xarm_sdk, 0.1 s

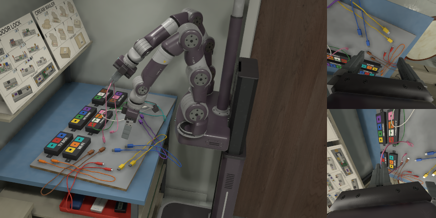R 455 88 334, 61 2 -79, -79 -2 -61, 3. L 332 263 201, 24 2 -97, -10 100 0, 94. Base. Camera -19 1512 1074, 14 -85 -51, -98 -19 6
right.set_servo_cartesian([454.8, 87.6, 333.8, -142.1, 0.4, -88.6])
right.set_gripper_position(30)
left.set_servo_cartesian([332.4, 263.1, 200.7, -179.8, 13.9, -174.5])
left.set_gripper_position(850)
base.move(0.0, 0.0, 0.0)

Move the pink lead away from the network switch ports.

right.set_servo_cartesian([418.9, 95.7, 305.0, -148.1, 0.7, -88.4])
right.set_gripper_position(35)
base.move(0.1, 0.0, 0.0)
